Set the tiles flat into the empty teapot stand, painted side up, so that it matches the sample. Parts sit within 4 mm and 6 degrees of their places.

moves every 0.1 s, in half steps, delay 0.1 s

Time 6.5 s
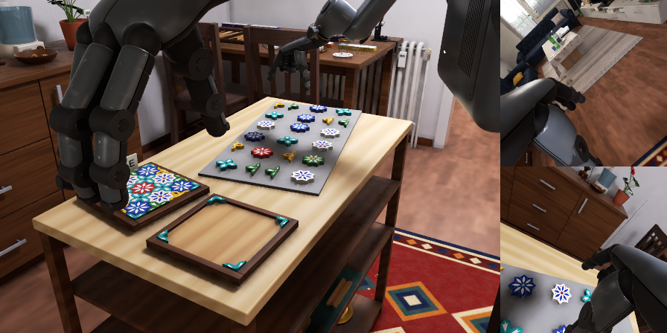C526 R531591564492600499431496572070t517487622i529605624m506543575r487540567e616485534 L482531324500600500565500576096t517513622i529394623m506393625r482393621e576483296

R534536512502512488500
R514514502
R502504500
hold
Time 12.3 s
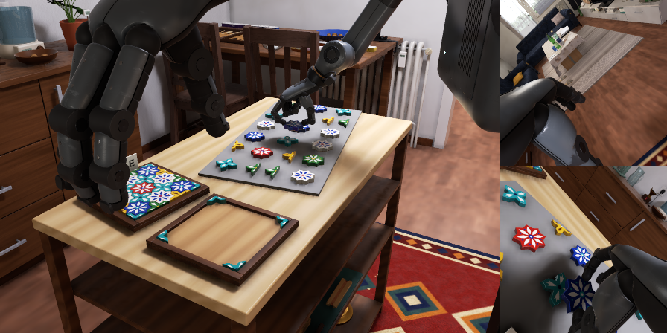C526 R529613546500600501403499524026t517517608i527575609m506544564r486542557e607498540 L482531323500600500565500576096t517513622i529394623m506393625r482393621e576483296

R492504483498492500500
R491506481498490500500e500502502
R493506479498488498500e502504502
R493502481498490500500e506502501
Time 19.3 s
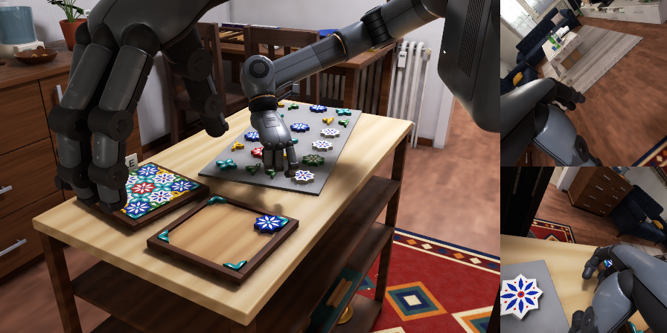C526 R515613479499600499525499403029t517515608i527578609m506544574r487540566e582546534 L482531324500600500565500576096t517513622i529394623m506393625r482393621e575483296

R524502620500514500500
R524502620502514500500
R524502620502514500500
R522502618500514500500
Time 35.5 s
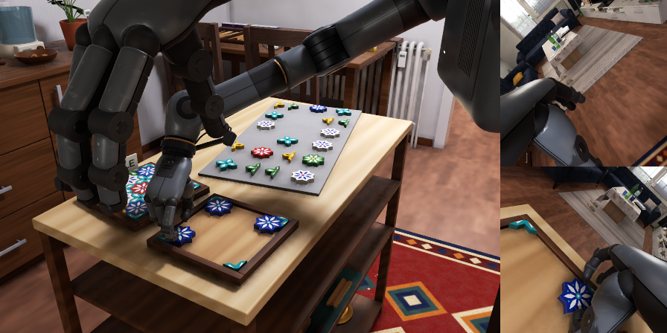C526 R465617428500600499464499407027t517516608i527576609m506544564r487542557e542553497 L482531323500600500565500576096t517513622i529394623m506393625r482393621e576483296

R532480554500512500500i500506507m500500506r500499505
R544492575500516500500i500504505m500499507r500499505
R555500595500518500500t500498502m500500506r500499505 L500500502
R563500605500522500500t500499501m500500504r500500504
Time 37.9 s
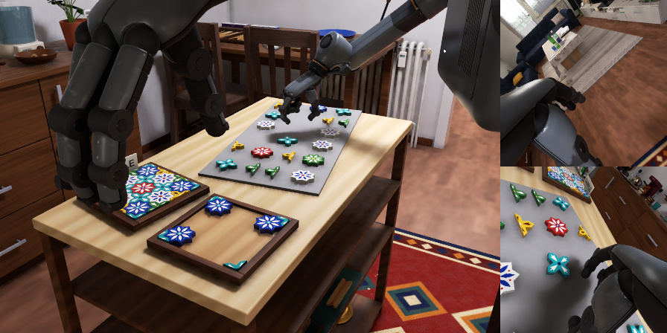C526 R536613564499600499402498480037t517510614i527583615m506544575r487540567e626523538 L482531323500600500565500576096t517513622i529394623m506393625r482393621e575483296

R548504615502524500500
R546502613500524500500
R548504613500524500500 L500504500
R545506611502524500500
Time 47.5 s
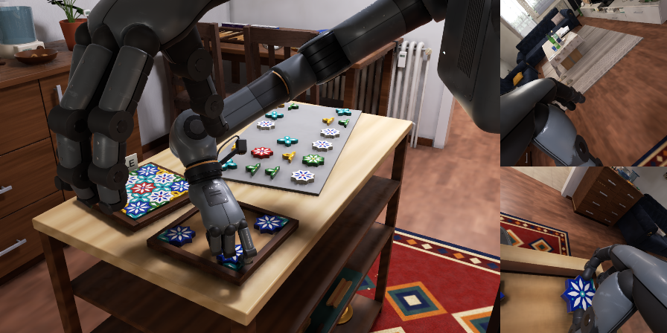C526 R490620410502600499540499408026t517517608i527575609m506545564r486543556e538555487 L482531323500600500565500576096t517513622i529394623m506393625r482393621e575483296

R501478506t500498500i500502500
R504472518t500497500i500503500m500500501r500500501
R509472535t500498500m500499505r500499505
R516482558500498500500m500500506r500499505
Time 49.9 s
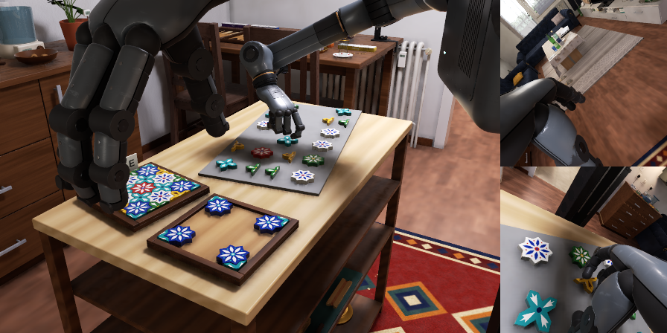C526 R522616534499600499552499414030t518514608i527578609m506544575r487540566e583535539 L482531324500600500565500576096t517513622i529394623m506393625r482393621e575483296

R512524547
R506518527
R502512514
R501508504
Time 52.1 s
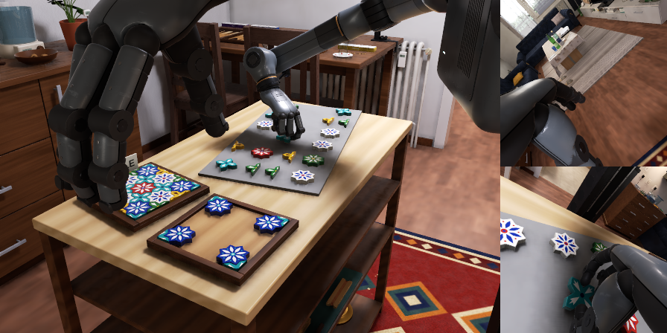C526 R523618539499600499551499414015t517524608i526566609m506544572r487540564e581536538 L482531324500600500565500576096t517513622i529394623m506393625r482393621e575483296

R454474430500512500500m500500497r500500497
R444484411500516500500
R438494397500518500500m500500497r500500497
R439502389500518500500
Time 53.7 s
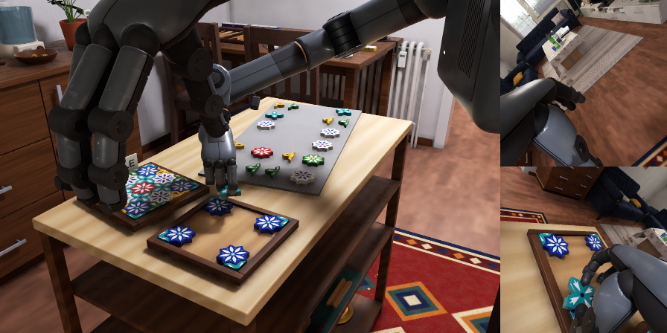C526 R486613453500600498504498400015t517524608i526566609m506545564r486543556e555549518 L482531323500600500565500576096t517513622i529394623m506393625r482393621e575483296

R492520455500508502500
R494518473
R498512486498502500500
R499506496498502500500
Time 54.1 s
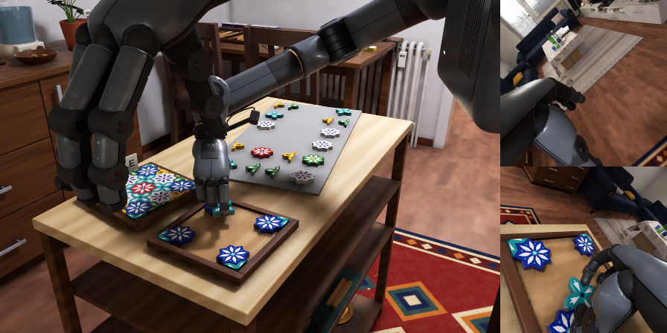C526 R483616441500600499498499400015t517524608i526566609m506545564r486543556e551552513 L482531323500600500565500576096t517513622i529394623m506393625r482393621e575483296

R500504500
hold
hold
R500506498
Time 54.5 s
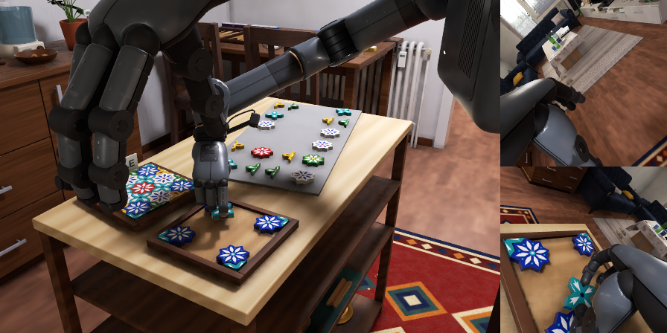C526 R483617441499600498497498400015t517524608i526566609m506545564r486543556e551552513 L482531324500600500565500576096t517513622i529394623m506393625r482393621e575483296

R499512496502500502500
R500514498
R500512500
R501512504
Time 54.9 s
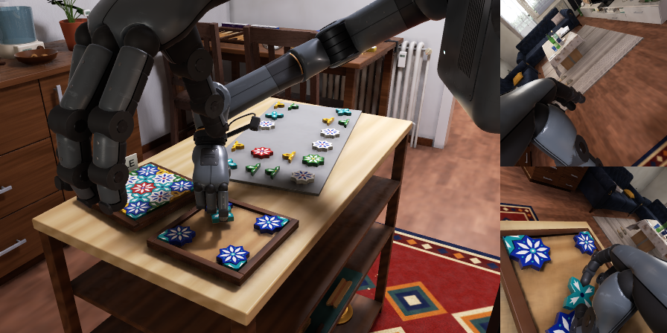C526 R483619441499600499497499400015t517524608i526566609m506545564r486543556e551553512 L482531323500600500565500576096t517513622i529394623m506393625r482393621e575483296

R499510508
R497506508
R499504504
R500504502t502504498
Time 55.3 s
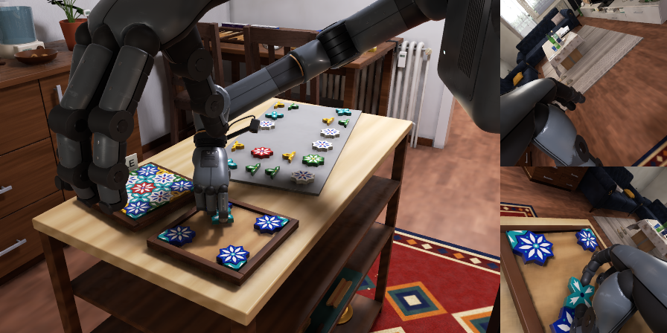C526 R483620442499600499497499400015t517524608i526566609m506545564r486543556e551553512 L482531323500600500565500576096t517513622i529394623m506393625r482393621e575483296

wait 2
Rt502503499i500494498
R500498502t501501499i500498499
R501488504t500499500i500501500
R499478506t500498500i500502500
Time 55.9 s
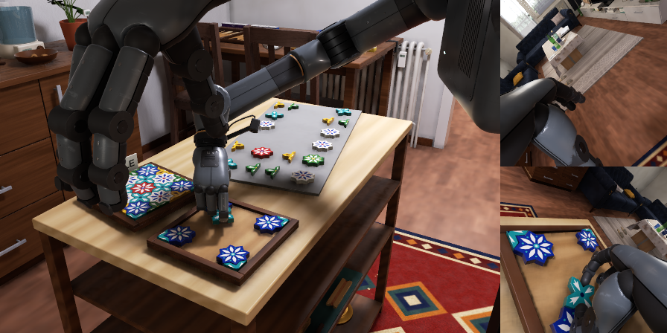C526 R483619442499600499497499400015t517524608i526567609m506545564r486543556e551553513 L482531323500600500565500576096t517513622i529394623m506393625r482393621e575483296

R498470518t500497500i500502500
R500470532500498500500t500497500i500502500
R501482554500496498500t500494500i501507500m500499505r500498504
R500496573498494498500t500496500m500498507r500497506
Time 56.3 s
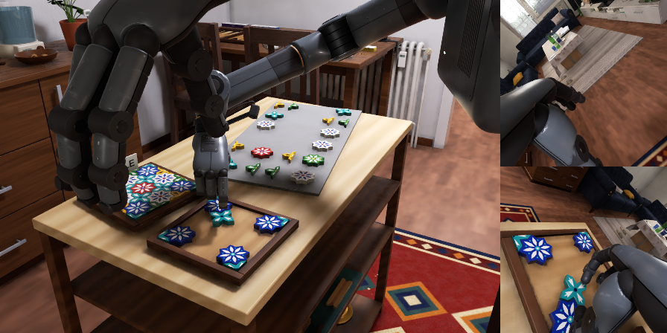C526 R483613449499600499499499400021t517520608i526571610m506544565r486543557e553549517 L482531323500600500565500576096t517513622i529394623m506393625r482393621e575483296

R498502593498492500500m500499507r500498507
R500502605500490500500m500500506r500499506
R501502611500492498500m500501504r500500504
R501502611500492498500r500500503
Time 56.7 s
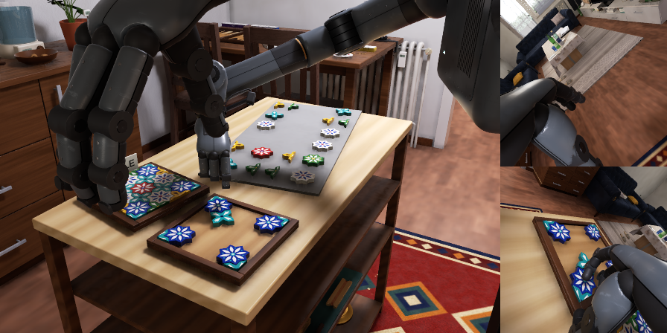C526 R483613471499600498505498400026t517517608i527575609m506543573r487540565e558547522 L482531324500600500565500576096t517513622i529394623m506393625r482393621e575483296

R501502613502492500500m500500501
R499504611502492500500m500500501
R499514599500492500500
R499524583500492500500
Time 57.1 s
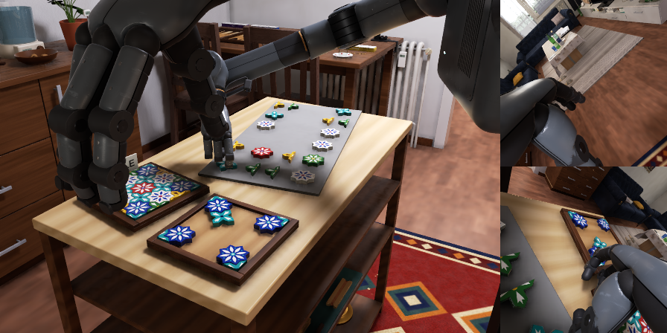C526 R483614492499600498510498401026t517517608i527575609m506544575r487540567e559545525 L482531324500600500565500576096t517513622i529394623m506393625r482393621e575483296

R500526563
R500522542502496500500
R499518524
R500512512
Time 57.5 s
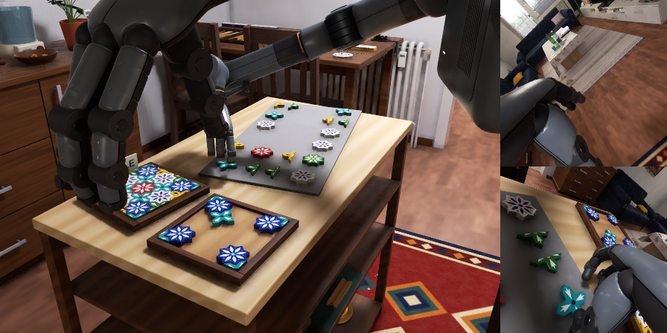C526 R483619504499600498514498401026t517517608i527575609m506544575r487540567e557546523 L482531324500600500565500576096t517513622i529394623m506393625r482393621e575483296

R501508506
hold
hold
hold
R500516500t500506500i499495500
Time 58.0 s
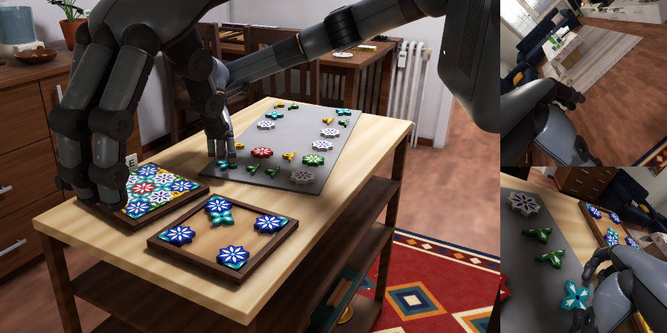C526 R483620505499600499514499401026t517517608i527575609m506544575r487540567e557546522 L482531323500600500565500576096t517513622i529394623m506393625r482393621e575483296

R500526500
R500522500i499494500
Ri499494500
Ri499494500
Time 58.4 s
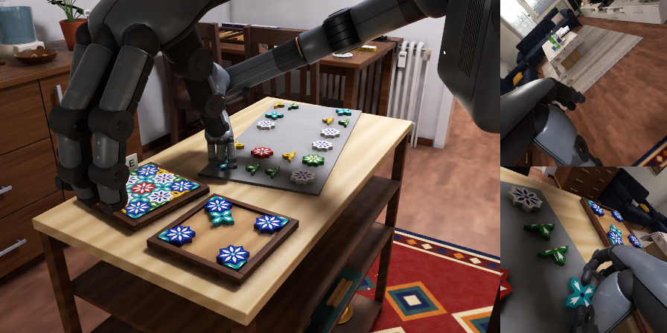C526 R483623505499600499514499401017t517523608i526569610m506544575r487540567e556547521 L482531324500600500565500576096t517513622i529394623m506393625r482393621e575483296

Rt500501499i499494499
Rt500500499i500499499
R500500500t501502499i500498498m500500499r500500499
R500490498t501504499i500496498m500500497r500500497
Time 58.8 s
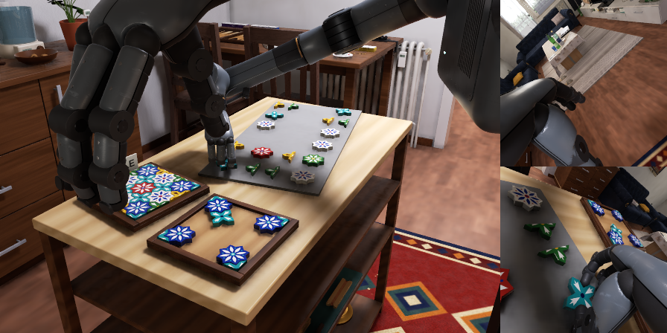C526 R483623505499600499514499401016t517523608i526566609m506544575r487540567e556547521 L482531323500600500565500576096t517513622i529394623m506393625r482393621e575483296

R499480496t501505498i499493497
R498472484m500500497r500500497
R495468466500502498500t501506498i499492497m500500497r500500497
R492468445500504498500m500500497r500500497
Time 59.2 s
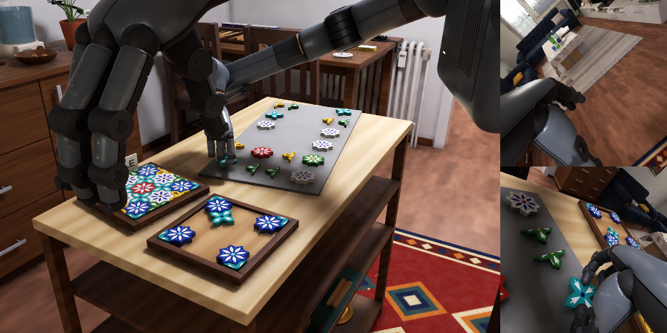C526 R483618502499600499514499401015t517524608i526566609m506544571r487540563e557545523 L482531324500600500565500576096t517513622i529394623m506393625r482393621e575483296

R492474424500506500500m500500497r500500497
R491486404498506500500
R489496392498506500500m500500497r500501497e492514485
R489502386500506500500
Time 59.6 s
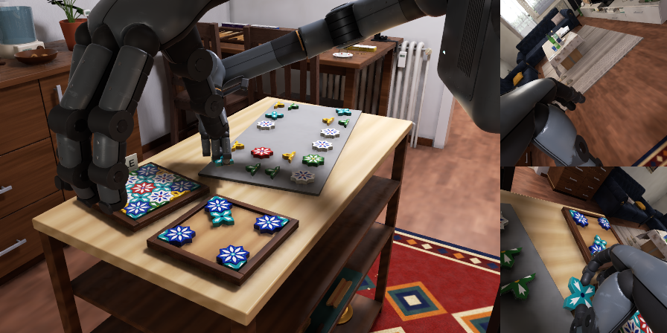C526 R481613488499600499510499401015t516524608i526566610m506544568r487540560e557545523 L482531324500600500565500576096t517513622i529394623m506393625r482393621e575483296

R489504388500508500500m500500497r500501498
R489502388500508500500
R489502386498508500500
R489502386498506502500m500501499r500501499
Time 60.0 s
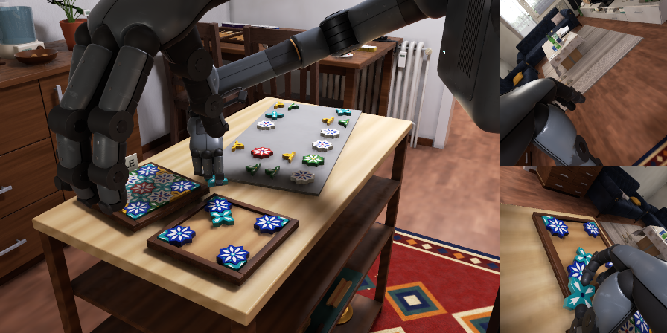C526 R479613464500600499505499400015t516524609i526566610m506544565r487542557e553548518 L482531323500600500565500576096t517513622i529394623m506393625r482393621e575483296

R489502388500506502500
R491502400500506500500
R493508416498506500500
R494514438
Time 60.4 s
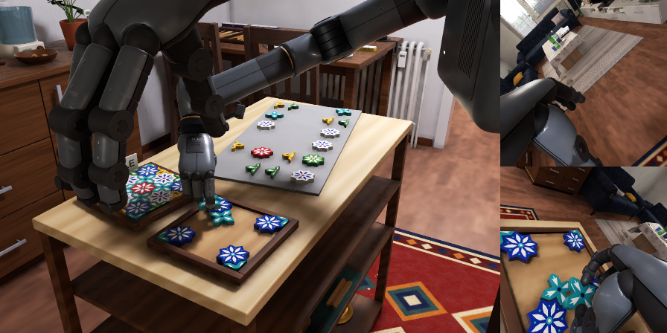C526 R476613438500600498499498400015t516524609i526566610m506545564r486542556e545551506 L482531323500600500565500576096t517513622i529394623m506393625r482393621e575483296

R496520458500502502500
R499518476500502502500
R498512488
R499506494
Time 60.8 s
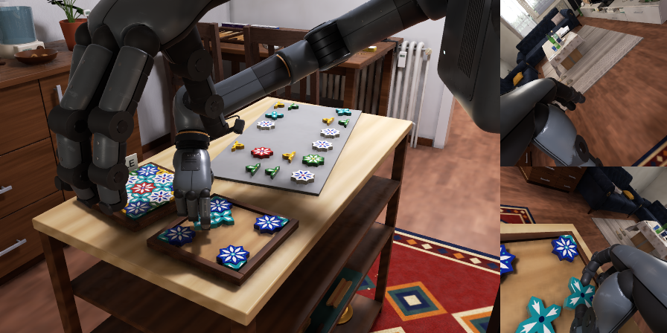C526 R476616430499600499498498400015t516524609i526566610m506545564r486542556e543552502 L482531323500600500565500576096t517513622i529394623m506393625r482393621e575483296

hold
R500502500
hold
hold
R504504497502502502500
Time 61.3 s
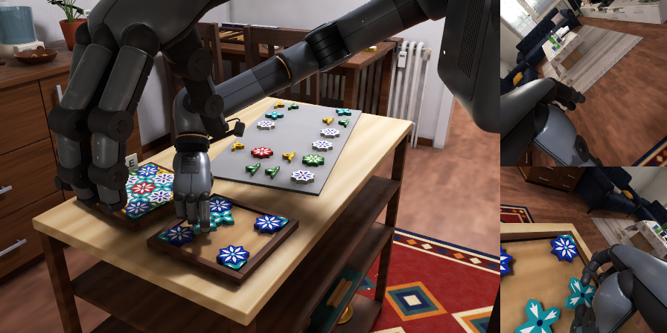C526 R476617429499600498498498400015t516524609i526566610m506545564r486542556e543552502 L482531323500600500565500576096t517513622i529394623m506393625r482393621e575483296

R505506493
R503508496502502502500
R502508498
R500510500
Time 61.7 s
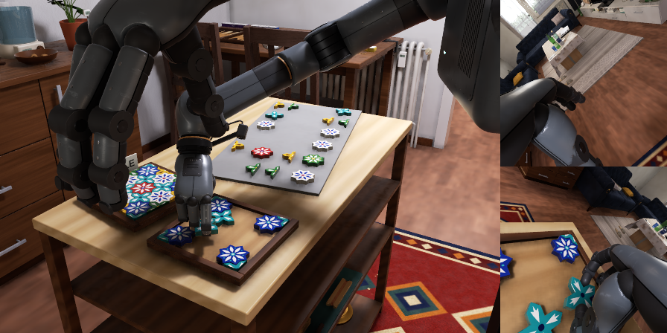C526 R476618428498600500496500400015t516524609i526566610m506545564r486542556e543552502 L482531323500600500565500576096t517513622i529394623m506393625r482393621e575483296

R498512500
R494516503
R490514503
R490510501
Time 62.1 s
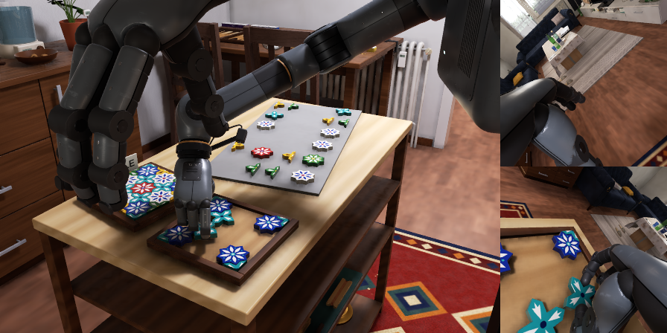C526 R476620429498600500496500400015t516524609i526566610m506545564r486542556e543553501 L482531323500600500565500576096t517513622i529394623m506393625r482393621e575483296

R494506501
hold
hold
Rt502505498i500494498
R500498500t501502499i500498499
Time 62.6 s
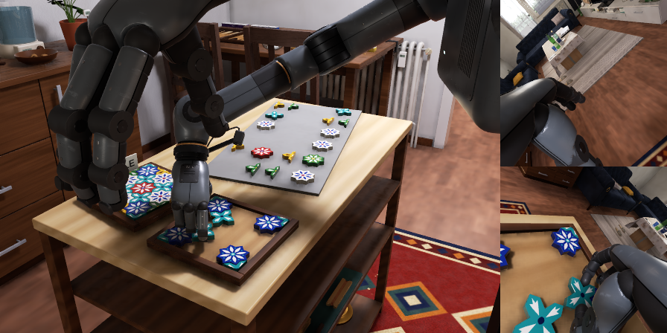C526 R474621429498600500496500400015t517524609i526566610m506545564r486542556e543553500 L482531323500600500565500576096t517513622i529394623m506393625r482393621e575483296

R500490500t500499500i500501500
R498478500t500498500i500501500
R498458500t500497500i500502500
R500440500i500504500m500499503r500499503
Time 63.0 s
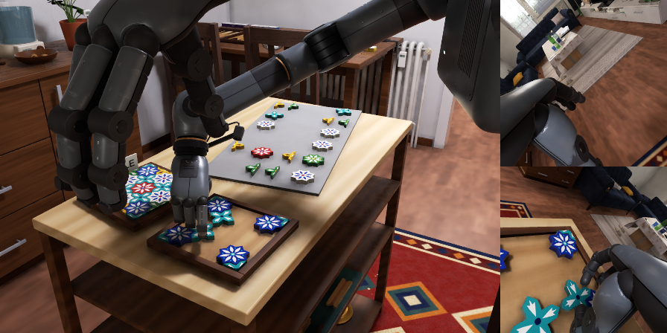C526 R474616429498600500496500400017t517522608i526567610m506545564r486542556e542551502 L482531323500600500565500576096t517513622i529394623m506393625r482393621e575483296

R500424500t500500499i500503499m500499507r500498506
R500416500m500499507r500498506
R500420500m500500506r500499506
R500434500m500500504r500500504
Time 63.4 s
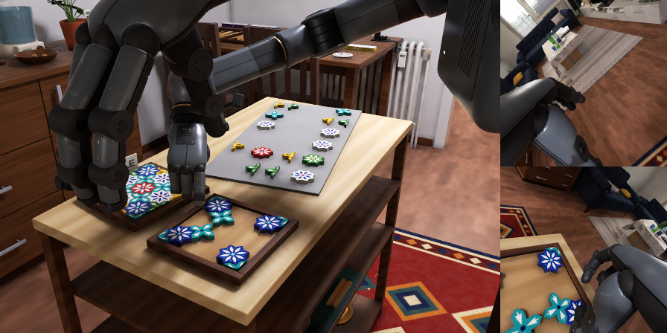C526 R474599429498600500496500400018t517522608i526570609m506544571r487540563e541544507 L482531323500600500565500576096t517513622i529394623m506393625r482393621e575483296

R500454500m500500503r500500503
R498472500t501500500m500500502
R500490500r500500501
hold
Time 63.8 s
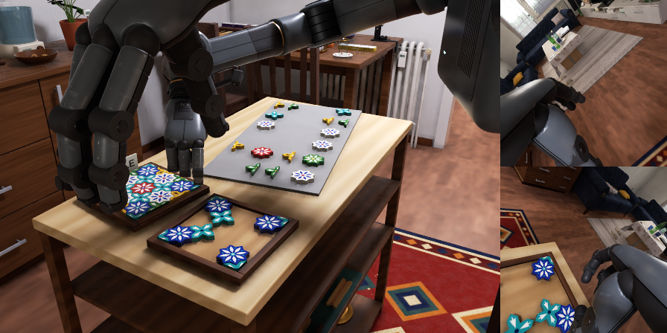C526 R474591429498600500496500400018t517522608i526570609m506544575r487540566e540541508 L482531323500600500565500576096t517513622i529394623m506393625r482393621e575483296

R500502500
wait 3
R497500504496504501500
R493496511490508501500e510496517
R490492517484512500500e514488526
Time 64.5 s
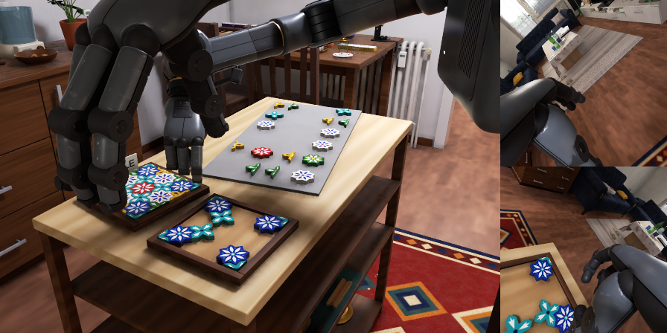C526 R474591430498600497493496400018t518522608i526570609m506544575r487540566e541541509 L482531323500600500565500576096t517513622i529394623m506393625r482393621e575483296

R487488526480518501500e519486534
R481486535478524501500e525486539
R474484546474530500500e530482544
R466480561472538500500e535476550
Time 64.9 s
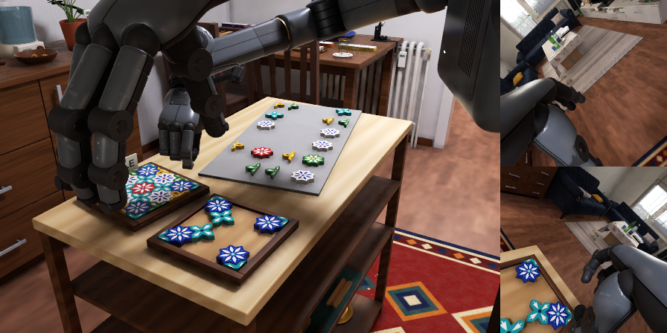C526 R470587435496599483480483404018t518522608i526570609m506544575r487540566e544539515 L482531323500600500565500576096t517513622i529394623m506393625r482393621e575483296

R458478580472546500500e543472553
R455480601472554502500e548468554
R452484626476562499500e558466555
R454490650480568499500e562462552
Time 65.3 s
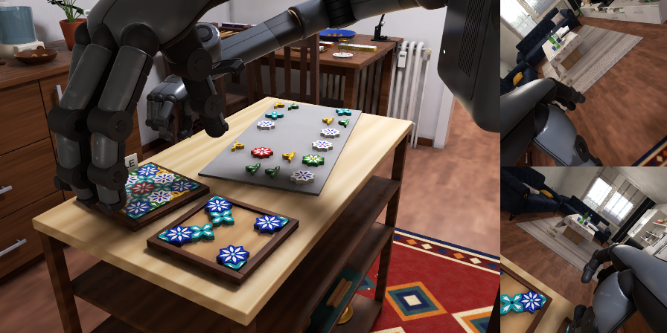C526 R459582457485593466443464426018t518522608i526570609m506544575r487540566e556532528 L482531323500600500565500576096t517513622i529394623m506393625r482393621e575483296

R459498677481576496500e565456550
R473510703487582494500e569454545
R494518723493584491500e570454539
R520526737496588486500e573448533
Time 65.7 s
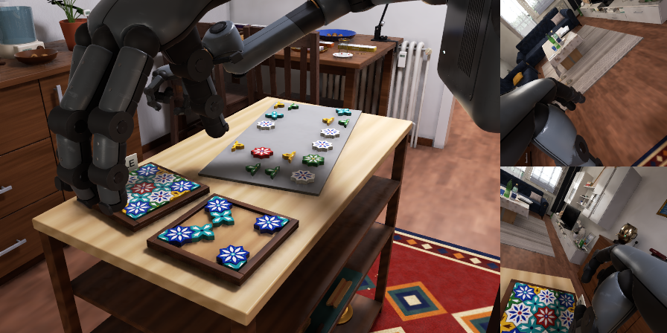C526 R453583500470590469411462475018t518522608i526570609m506544575r487540566e570523538 L482531323500600500565500576096t517513622i529394623m506393625r482393621e575483296

R551534743500588482500 Le500500500
R583538743503588477500
R612538729505584475500e571444515
R631532706504580473500e570450509
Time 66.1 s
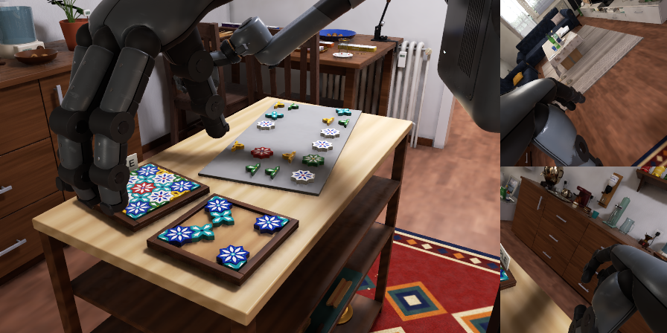C526 R469589552471595489409477535018t518522608i526570609m506544575r487540566e585512542 L482531324500600500565500576096t517513622i529394623m506393625r482393621e575483296

R649538676504572471500e563458504
R653528647502564473500e550454499
R647524619500558474500e546458496
R631516591501548476500
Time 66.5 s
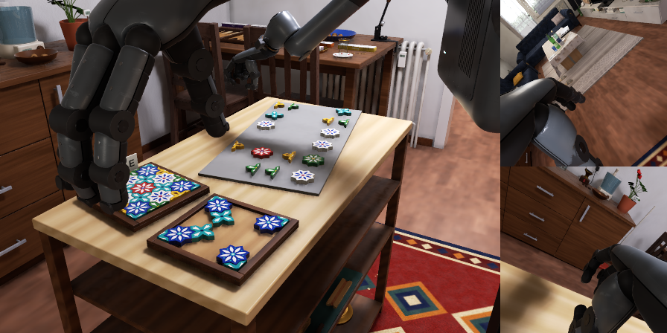C526 R501596585488599499433493574018t518522608i526570609m506544575r487540566e597504542 L482531324500600500565500576096t517513622i529394623m506393625r482393621e575483296

R609514562501538480500
R582508541500528486500
R552506523499516490500
R524504511499506494500
